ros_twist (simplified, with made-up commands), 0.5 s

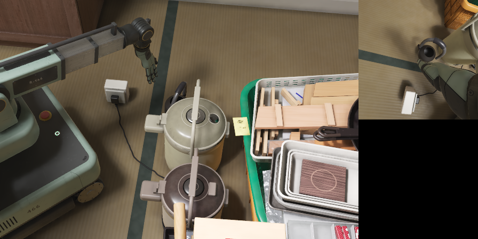R 639 89 247, -29 59 -75, 33 -67 -66, 29, tips 55 104 74, 27 144 97, 4 151 105, -17 142 101. Camera -2 -1092 1759, 34 46 -82, 81 -58 1

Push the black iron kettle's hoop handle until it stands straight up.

twist: {linear: {x: -0.001, y: 0.001, z: 0.028}, angular: {x: 0.00, y: 0.00, z: 0.00}}
gripper: {position: 0.028}
thumb: {thumb_x: 0.000, thumb_y: 0.000, thumb_z: 0.000}
index: {index_x: 0.000, index_y: 0.000, index_z: 0.000}
middle: {middle_x: 0.000, middle_y: 0.000, middle_z: 0.000}
ring: {ring_x: 0.000, ring_y: 0.000, ring_z: 0.000}
